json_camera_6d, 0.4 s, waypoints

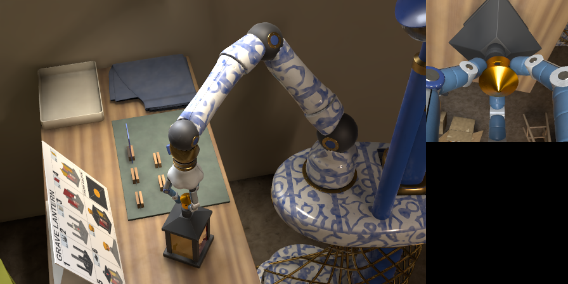R -70 154 1698, 0 68 74, 100 4 -3, 30, tips 0 -21 146, 20 12 146, -21 13 146. Base. Camera 2384, -1 -69 -73
{"arm": {"position": [-0.070, 0.154, 1.698], "rotation": [0.048, -0.735, 0.676, 0.999, 0.036, -0.031], "gripper": 0.030, "thumb": [0.000, -0.021, 0.146], "index": [0.020, 0.012, 0.146], "middle": [-0.021, 0.013, 0.146]}, "base": [0.000, 0.000, 0.000]}

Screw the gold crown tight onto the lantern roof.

{"arm": {"position": [-0.070, 0.158, 1.700], "rotation": [0.045, -0.733, 0.678, 0.999, 0.036, -0.027], "gripper": 0.016, "thumb": [0.000, -0.014, 0.144], "index": [0.012, 0.007, 0.143], "middle": [-0.013, 0.008, 0.143]}, "base": [0.000, 0.000, 0.000]}
